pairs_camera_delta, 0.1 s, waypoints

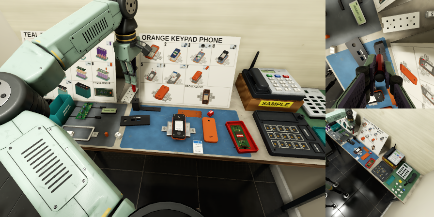R -116 -116 611, -1 70 71, 40 -65 64, 13. Base. Head 4 45. Camera 1319, 0 -70 -71

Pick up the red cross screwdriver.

position x=+18 y=-1 z=-11 rotation rx=-0.5 ry=-12.6 rz=-12.8 grip=-13 | base forward=+0 left=+0 turn_left=+0.0 | head pan=-0.7 tilt=-0.3
